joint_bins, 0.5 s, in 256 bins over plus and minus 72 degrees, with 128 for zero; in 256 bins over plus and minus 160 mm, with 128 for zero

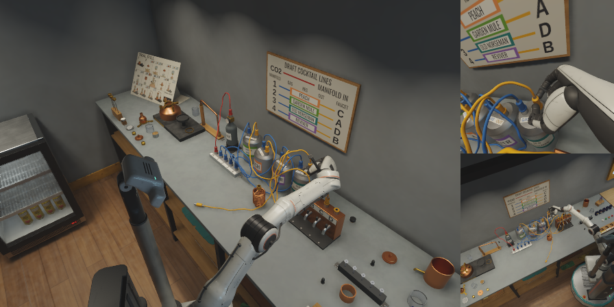R joints -31 46 54 46 47 -23, 688 613 1004, -31 71 -63, 90 43 5, 7, tips 25 47 155, 26 85 157, 9 64 89, -14 62 79, -32 59 72. Torso joints 375. Base. Camera 131 -494 2029, 12 78 -61, 98 -19 -6

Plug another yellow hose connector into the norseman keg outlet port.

128 129 126 126 129 130 20 127 126 128 127 132 128 128 127 139 128 126 135 128 127 134 128 128 128 128
